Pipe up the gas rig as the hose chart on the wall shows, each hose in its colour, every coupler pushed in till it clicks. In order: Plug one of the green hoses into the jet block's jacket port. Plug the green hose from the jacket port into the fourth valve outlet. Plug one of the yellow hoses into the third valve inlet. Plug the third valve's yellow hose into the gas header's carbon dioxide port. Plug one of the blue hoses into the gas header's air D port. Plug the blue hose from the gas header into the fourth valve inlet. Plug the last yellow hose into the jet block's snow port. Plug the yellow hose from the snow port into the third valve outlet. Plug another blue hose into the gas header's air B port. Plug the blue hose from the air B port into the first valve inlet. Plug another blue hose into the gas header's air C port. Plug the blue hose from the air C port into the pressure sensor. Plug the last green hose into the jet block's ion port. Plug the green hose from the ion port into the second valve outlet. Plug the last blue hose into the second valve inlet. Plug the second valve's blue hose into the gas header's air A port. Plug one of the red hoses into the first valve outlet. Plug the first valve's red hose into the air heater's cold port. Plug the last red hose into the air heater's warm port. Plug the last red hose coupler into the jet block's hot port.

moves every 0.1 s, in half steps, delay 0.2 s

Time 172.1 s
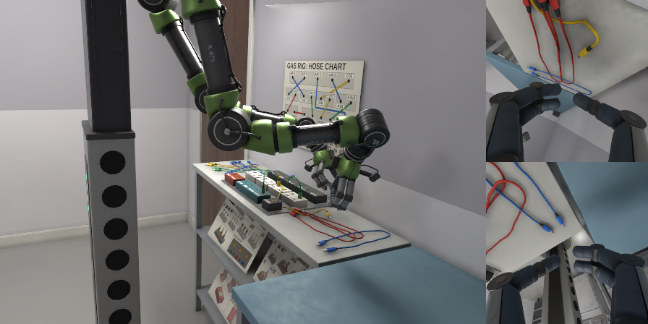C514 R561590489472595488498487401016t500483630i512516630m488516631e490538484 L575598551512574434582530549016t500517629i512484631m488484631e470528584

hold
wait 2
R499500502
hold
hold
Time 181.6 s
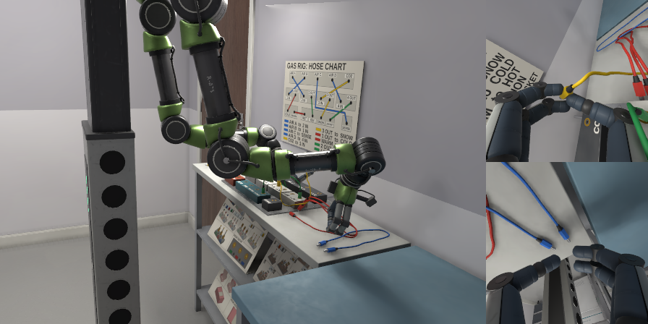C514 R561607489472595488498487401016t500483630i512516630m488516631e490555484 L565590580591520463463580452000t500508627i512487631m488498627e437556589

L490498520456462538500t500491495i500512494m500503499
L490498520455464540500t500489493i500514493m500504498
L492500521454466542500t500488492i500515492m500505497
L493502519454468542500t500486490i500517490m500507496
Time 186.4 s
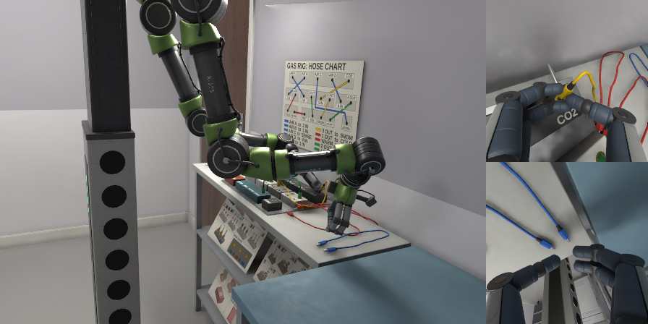C514 R561607489472595488498487401016t500483630i512516630m488516631e490555484 L575610586566572476491476403000t500507627i512487633m488499628e459550595

L487506504t500488491i500514492m500505497
Lt500486489i500516491m500506496
Lt500485488i500517490m500507496
L492506503t500484487i500518489m500507495
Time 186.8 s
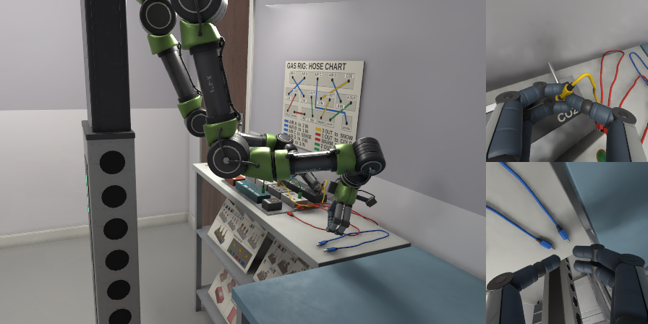C514 R561608489472595488498487401016t500483630i512516630m488516631e490555484 L574610586566572477491476403000t500506627i512487633m488500627e458551595

Li500519489
hold
hold
hold
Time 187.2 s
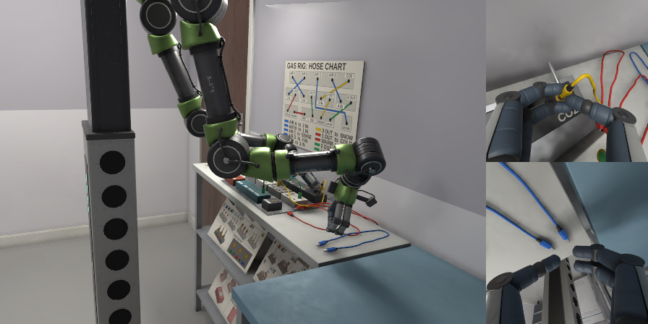C514 R561608489472595488498487401016t500483630i512516630m488516631e490555484 L574610586566571477491476403000t500506626i512487632m488501626e458551595

hold
L490506502
L489508503
L487512504
L484514505
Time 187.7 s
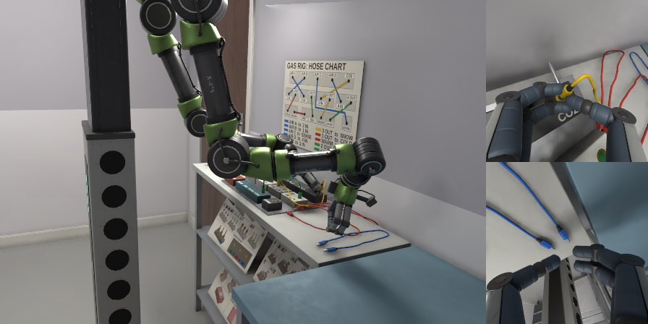C514 R561608489472595488498487401016t500483630i512516630m488516631e490555484 L574610586566571477491476403000t500506626i512487632m488501626e458551595

L487514504
L490514502
hold
hold
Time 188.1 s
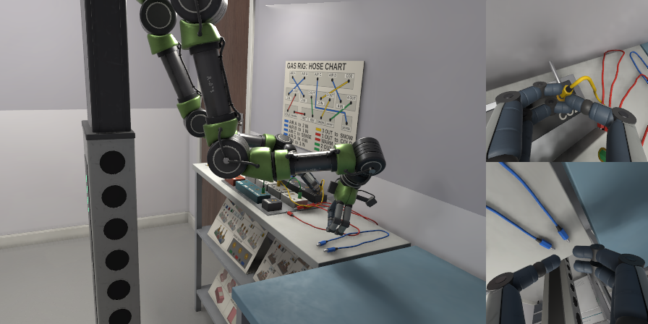C514 R561608489472595488498487401016t500483630i512516630m488516631e490555484 L573610587566571477491477403000t500506626i512487633m488502626e458551595

hold
L490510502
hold
L491512504
L490514506m500505497
L492514503
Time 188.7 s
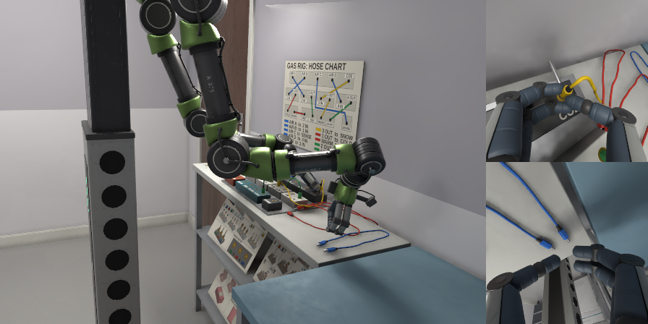C514 R561608489472595488498487401016t500483630i512516630m488516631e490555484 L573610587566571477491477403000t500506626i512487633m488502626e458551595

L494514499
L492514498
L490514497
L487514500
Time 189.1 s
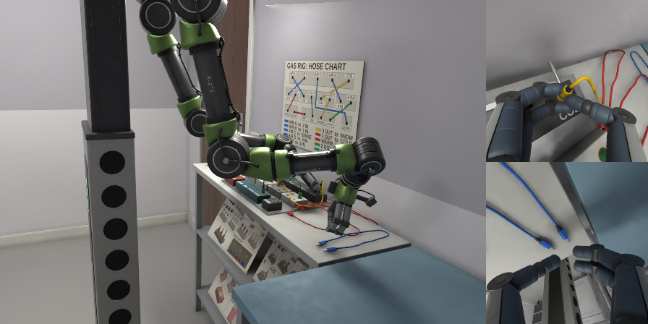C514 R561607489472595488498487401016t500483630i512516630m488516631e490555484 L573611587566571477491477403000t500506626i512487633m488502626e458551595

L485514503
L487514503
L490514502
hold
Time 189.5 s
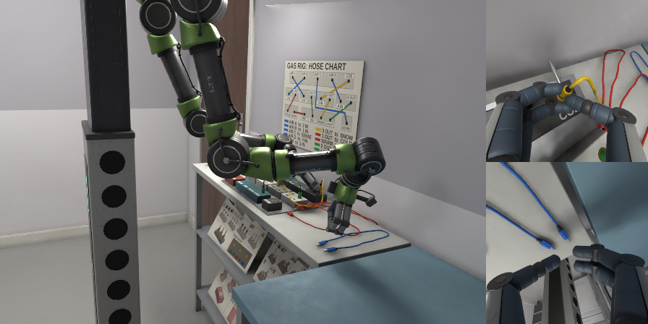C514 R561608489472595488498487401016t500483630i512516630m488516631e490555484 L573611587566571477491477403000t500506626i512487633m488502626e458551595

hold
hold
hold
hold
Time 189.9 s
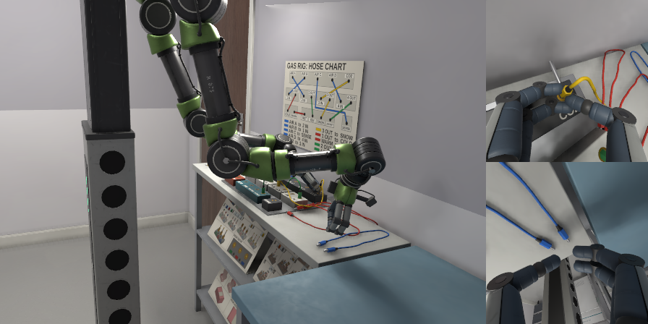C514 R561607489472595488498487401016t500483630i512516630m488516631e490555484 L573611587566571477491477403000t500506626i512487633m488502626e458551595

L490512502t500484487m500504498
L491514504
L492516507
L494516504
L496516500
L493516496t500485489i500520488m500505496
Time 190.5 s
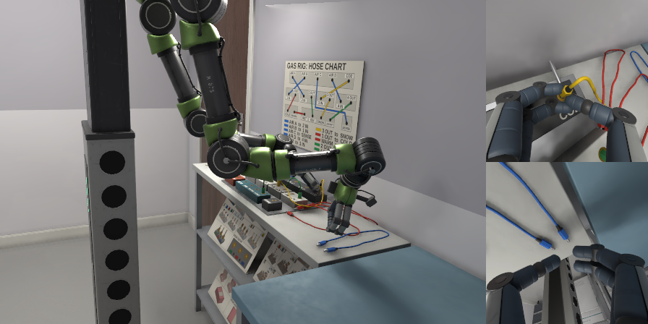C514 R561607489472595488498487401016t500483630i512516630m488516631e490555484 L573611587566571477491477403000t500506626i512487633m488503626e458551595

L488516496
L485516499
L483516503
L485516503
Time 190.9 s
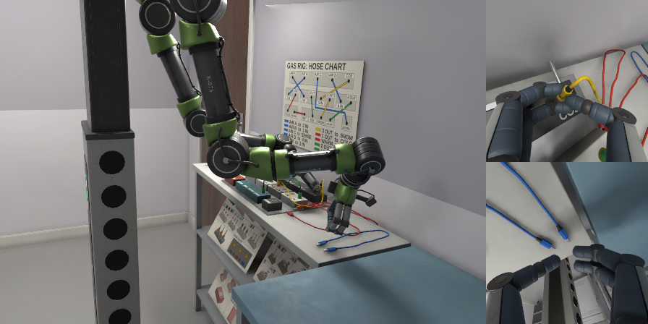C514 R561607489472595488498487401016t500483630i512516630m488516631e490555484 L573611587566571477491477403000t500506627i512487633m488502626e458551595

L490516502
hold
hold
hold
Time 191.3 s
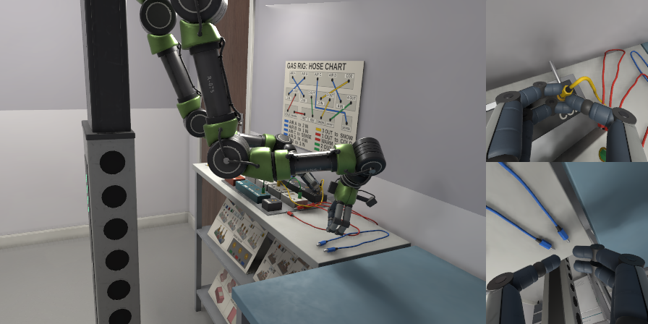C514 R561607489472595488498487401016t500483630i512516630m488516631e490555484 L573611587566571477491477403000t500506627i512487633m488502626e458551595

hold
L496508500t500488492i500515491m500504497
L497500501t500496497i500506497m500501499
L498498499t500501500i500499500m500499500
L497496501t500502500i500498500m500498500
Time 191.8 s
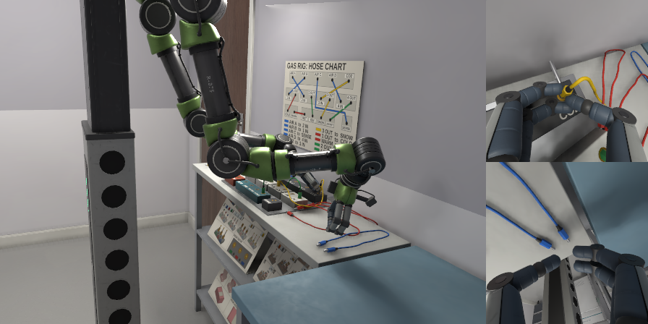C514 R561607489472595488498487401016t500483630i512516630m488516631e490555484 L573611587566572477491477403000t500506627i512487633m488502626e458551595

L499486502t500503500i500496500m500497500
L498476504t500504500i500496500m500496500
L501474503t500506501i500498499m500487502
Lt500506502i500500498m500487503
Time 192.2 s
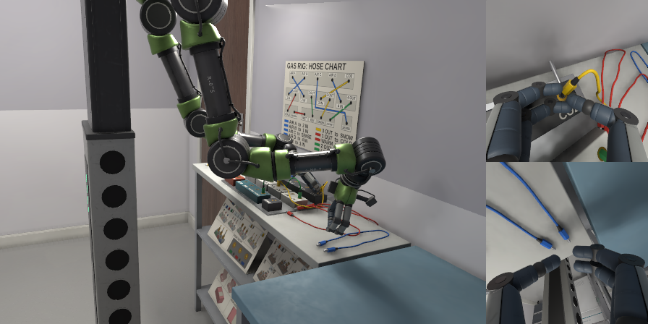C514 R561607489472595488498487401016t500483630i512516630m488516631e490555484 L573610587565572477491476403000t500508627i512485633m488500626e458551595

Lt500504502i500502498m500489503
L497496501
Lt500501501m500497502
Lt500501501
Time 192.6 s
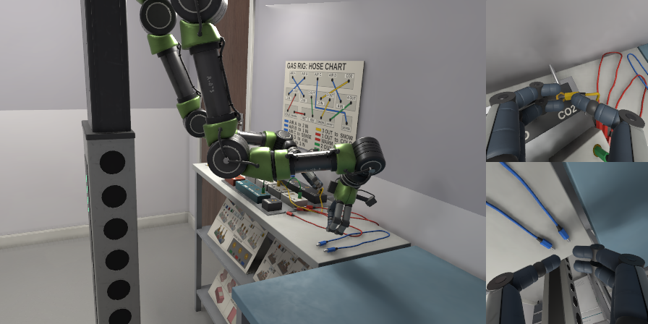C514 R561607489472595488498487401016t500483630i512516630m488516631e490555484 L574607587565572477491476403012t500515628i512484631m488488629e457551595

hold
hold
hold
hold
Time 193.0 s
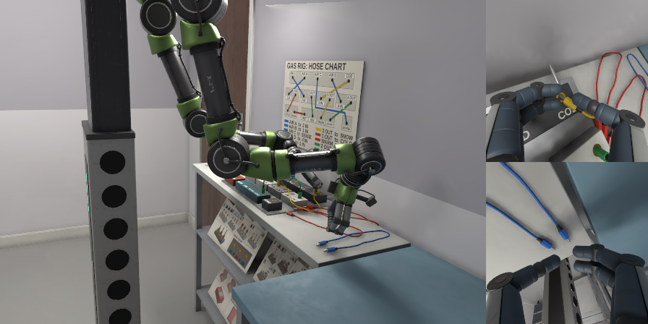C514 R561607489472595488498487401016t500483630i512516630m488516631e490555484 L574607587565572476491476403014t500516629i512485631m488485631e457551595

hold
hold
L497500496t500495500i500505500m500505500
L496500494
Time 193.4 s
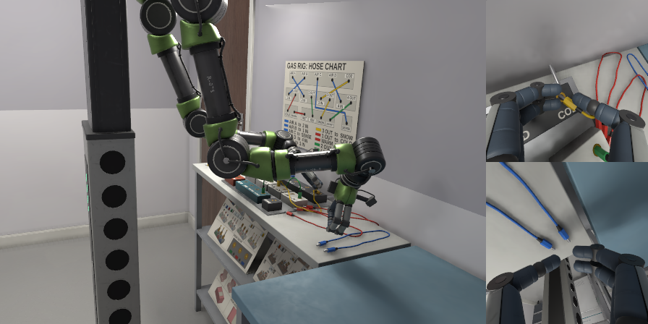C514 R561607489472595488498487401016t500483630i512516630m488516631e490555484 L574607587565572476491476403014t500516630i512485631m488485631e457551595

Lt500495500i500505500m500505500
Lt500495500i500505500m500505500
Lt500495500i500505500m500505500
L497500501t500495500i500505500m500505500
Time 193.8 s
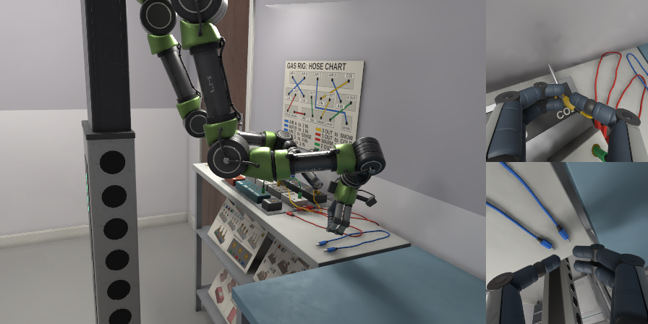C514 R561607489472595488498487401016t500483630i512516630m488516631e490555484 L573607586565572476491476403005t500511630i512489631m488490631e457551595

L498504504t500498499i500502499m500502499
L498508504t500492494i500507496m500506496
L499510506t500486489i500511493m500511493
L499512506t500482486i500514491m500515491
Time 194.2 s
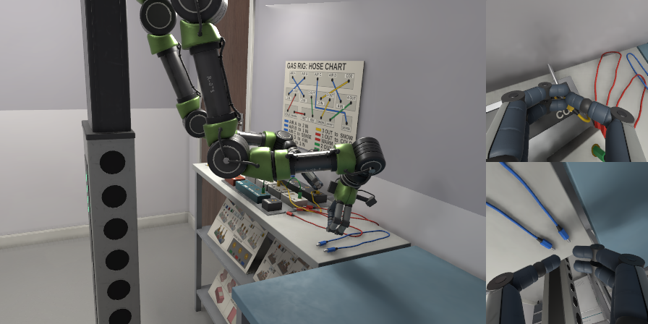C514 R561607489472595488498487401016t500483630i512516630m488516631e490555484 L573607586565572476491476403000t500506629i512494631m488495631e457551595

L499512506t500488491i500510494m500510494
L500512504t500494497i500505498m500505498
L498508504t500501502i500500501m500500501
L494504504t500504503i500499502m500499502
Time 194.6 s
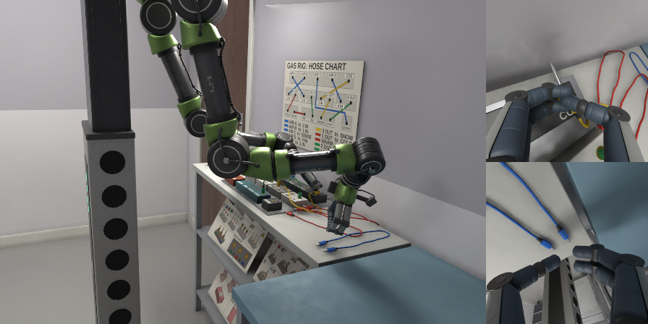C514 R561607489472595488498487401016t500483630i512516630m488516631e490555484 L573610587565572476491476403000t500500625i512498628m488499628e458551595

L495504502t500505502i500498501m500497502
Li500498501
hold
Lt500501500i500499500
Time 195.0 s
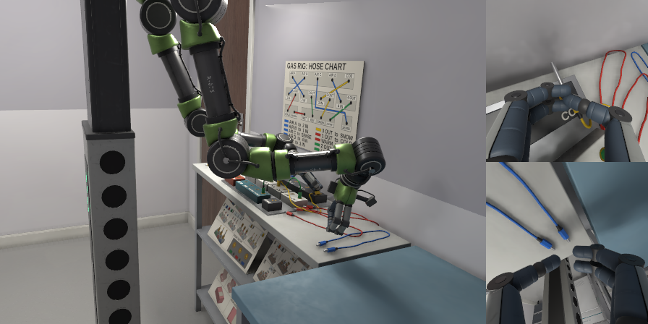C514 R561607489472595488498487401016t500483630i512516630m488516631e490555484 L574610588566572477491476403000t500504628i512496630m488498630e458550595

Li500500499
Lm500497501
Li500501500
Li500501500
L496502498
L496496495
L496498494
L496504495t500501500
L496506498i500501500
L496508498
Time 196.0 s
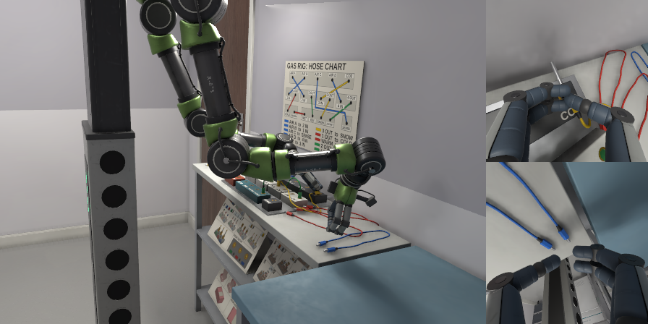C514 R561607489472595488498487401016t500483630i512516630m488516631e490555484 L574610587565572477491476403000t500505627i512496630m488496630e458551595

Lt500494496i500506496m500504497
Lt500487491i500511493m500510494
Lt500484487i500514490m500513491
Lt500486489i500512492m500512493
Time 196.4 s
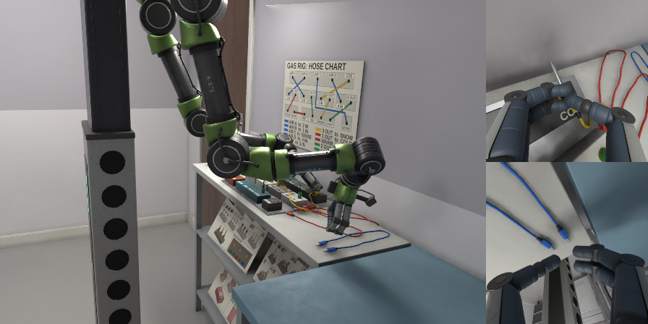C514 R561607489472595488498487401016t500483630i512516630m488516631e490555484 L574610587566572477491477403000t500504626i512497629m488497629e458550595

Lt500488491
Lt500489493i500510494m500510495
Lt500493496i500507496m500506497
Lt500496498i500504498m500504499
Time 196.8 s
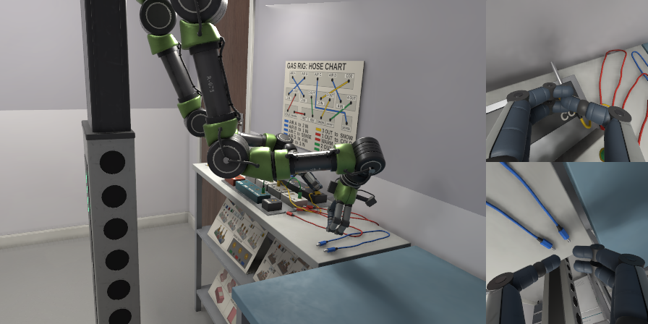C514 R561607489472595488498487401016t500483630i512516630m488516631e490555484 L574610587566572477491477403000t500500624i512499628m488499627e458550595

L496502498t500500499i500500499m500500499
L497500501t500509502i500493501m500492502
L499500502t500516504i500486502m500485503
Lt500516504i500486502m500484503
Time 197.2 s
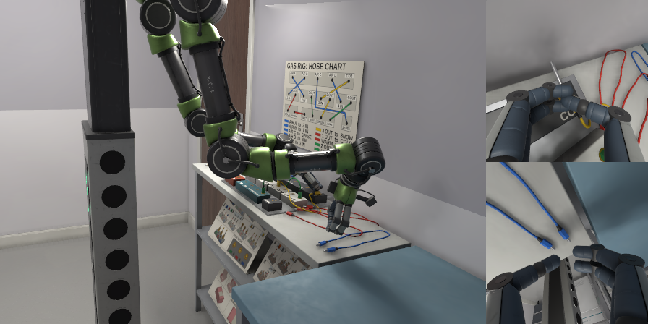C514 R561607489472595488498487401016t500483630i512516630m488516631e490555484 L574610587565572477491477403000t500502625i512498629m488498628e458551595

L496490503t500511503m500485503
L493480501m500489502
L493478501t500501501i500499500m500492502
Lm500499501
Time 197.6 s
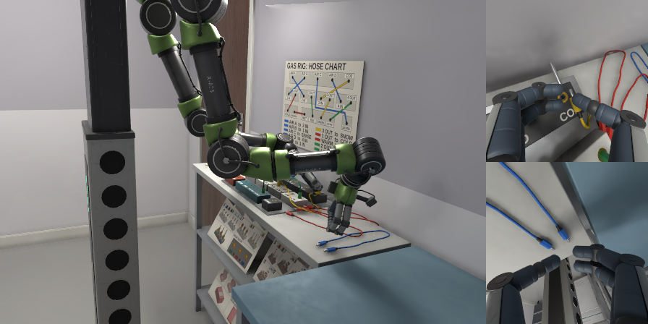C514 R561607489472595488498487401016t500483630i512516630m488516631e490555484 L574609587565572477491476403016t500517629i512485631m488484630e458551595

Lt500499500m500503500
L498496499m500504499
Lt500499500i500501500
Lt500499500m500502499
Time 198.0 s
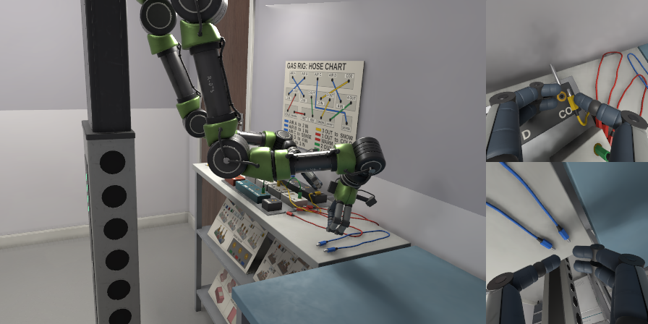C514 R561607489472595488498487401016t500483630i512516630m488516631e490555484 L573607587565572477492476403018t500518629i512484631m488481632e457551595

Lm500502500
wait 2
L496498500t500495501i500505500m500505500
Lm500505500
Lt500495500i500505500m500505500
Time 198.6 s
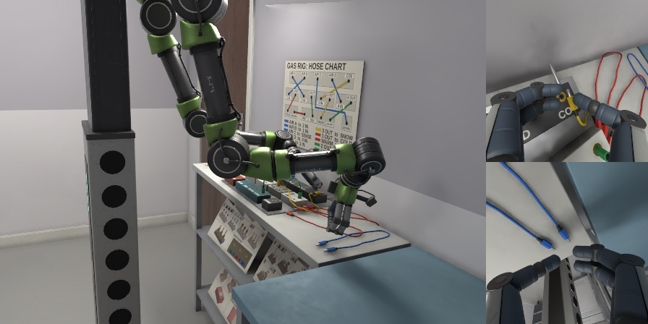C514 R561607489472595488498487401016t500483630i512516630m488516631e490555484 L573607587565572476491476403014t500516629i512485631m488485631e457551595

L496500498t500494500i500506500m500505500
Lt500494500i500505500m500505500
Lt500495500i500506500m500505500
L497502501t500497498i500503499m500503499
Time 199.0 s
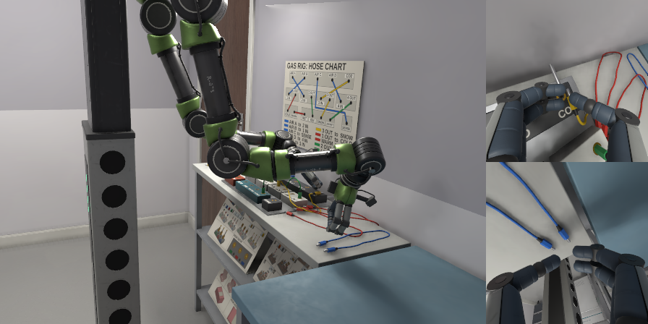C514 R561607489472595488498487401016t500483630i512516630m488516631e490555484 L573607587565572476491476403003t500511630i512490631m488490631e457551595

L498506504t500491494i500507496m500507496
L497510505t500485488i500512492m500512492
L499512506t500483485i500515490m500515490
L500512504t500490493i500509495m500509495
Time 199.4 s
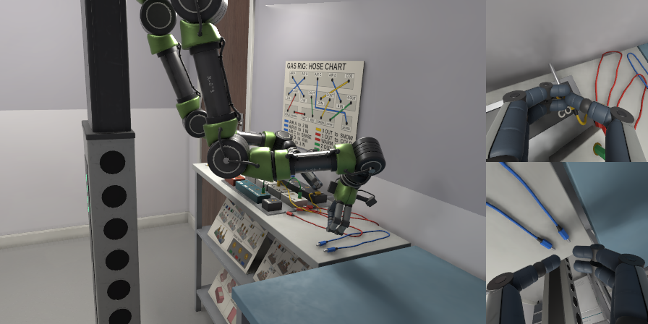C514 R561607489472595488498487401016t500483630i512516630m488516631e490555484 L573608587565572476491476403000t500504628i512496630m488496630e457551595

L501512503t500496499i500504499m500504499
L496508503t500501501i500501500m500500501
L494504504t500503502i500498501m500498501
L495504502t500504502i500497501m500497501
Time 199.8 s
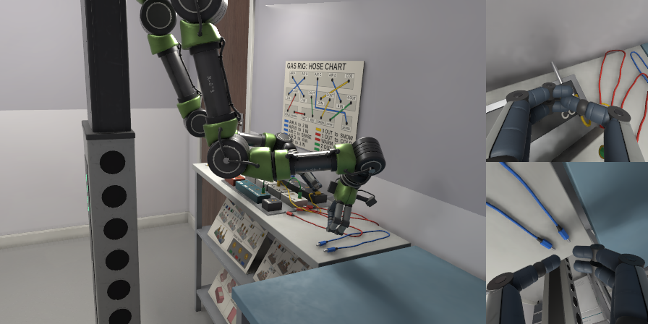C514 R561607489472595488498487401016t500483630i512516630m488516631e490555484 L573610588565572476491476403000t500501625i512499629m488498629e458551595

hold
Lt500502501
Li500499500m500498501
hold
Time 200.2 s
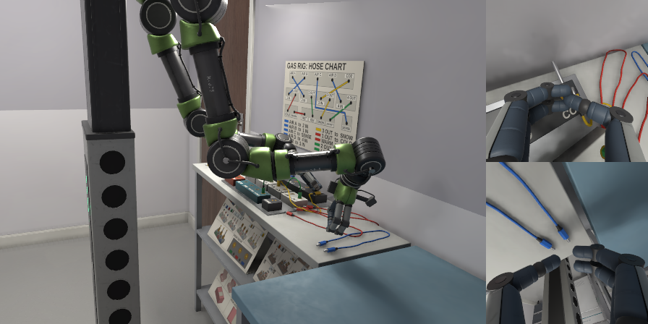C514 R561607489472595488498487401016t500483630i512516630m488516631e490555484 L573610588566572477491476403000t500504627i512496630m488498629e458551595

Li500501500
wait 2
L498498495
L499494493m500497501
L499500493
L498504495
L498506499t500501500
L496506498
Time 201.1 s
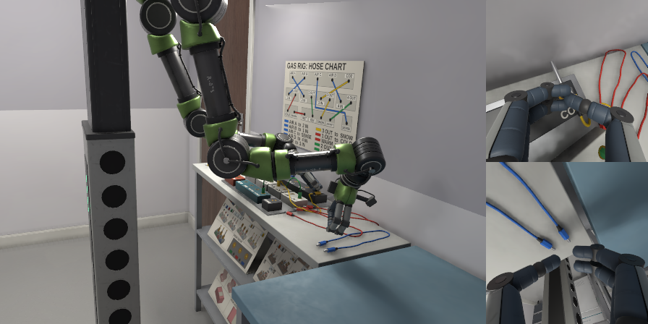C514 R561607489472595488498487401016t500483630i512516630m488516631e490555484 L573610587565572477491476403000t500504627i512496631m488496630e458551595

hold
Lm500500501
hold
hold
L498502499t500501501m500499501
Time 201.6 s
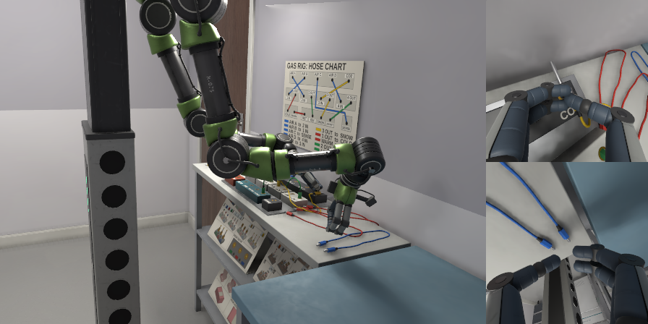C514 R561607489472595488498487401016t500483630i512516630m488516631e490555484 L573610587566572477491477403000t500505627i512497631m488496630e458551595

L498500499t500506501i500495500m500494501
Lt500511501i500490500m500489501
L497498501t500512501i500489500m500488501
L496488503t500508501m500488502
L494480504t500503501m500491502
L496478503
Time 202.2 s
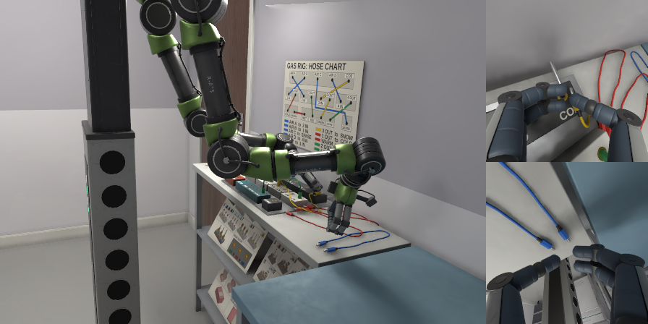C514 R561607489472595488498487401016t500483630i512516630m488516631e490555484 L574610587565572477491477403007t500514628i512489630m488490629e458551595

Lm500499500
Lm500502500
Lt500499501m500503500
hold
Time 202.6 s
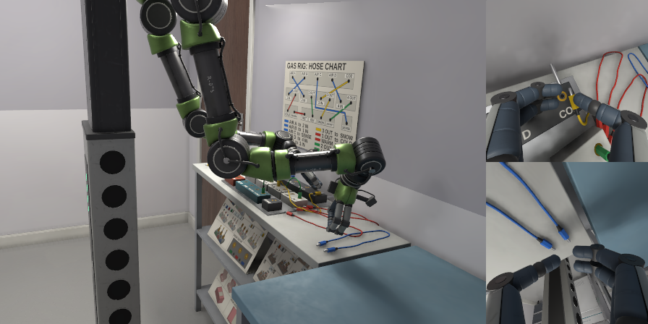C514 R561607489472595488498487401016t500483630i512516630m488516631e490555484 L573607587565572477491476403016t500517629i512485631m488482631e457551595

Lt500499500
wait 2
L496498500t500495500i500505500m500505500
L493500501
Lt500495500i500505500m500506500
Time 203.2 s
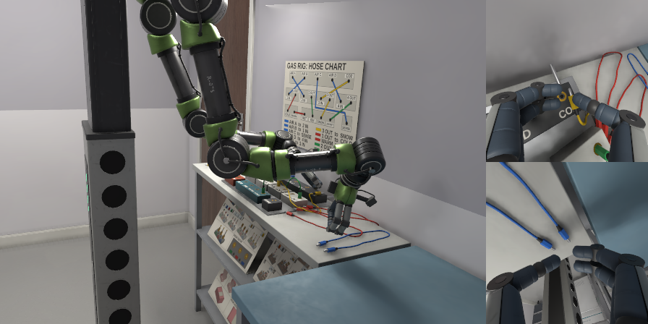C514 R561607489472595488498487401016t500483630i512516630m488516631e490555484 L573607587565572476491476403014t500516629i512485631m488485631e457551595

Lt500495500i500505500m500506500
Lt500495500i500505500m500506500
Lt500495500i500505500m500505500
L497502501t500498499i500502499m500502499
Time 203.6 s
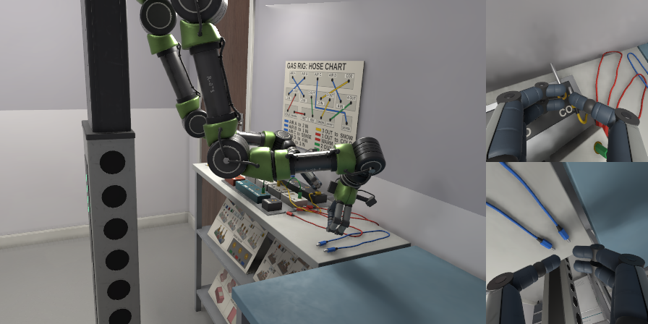C514 R561607489472595488498487401016t500483630i512516630m488516631e490555484 L573607587565572476491476403003t500510629i512490631m488491631e456551595

L497506501t500492494i500507496m500507495
L499510502t500486489i500512493m500512492
L499512502t500482485i500514490m500515490
L501512503t500488491i500510494m500510494
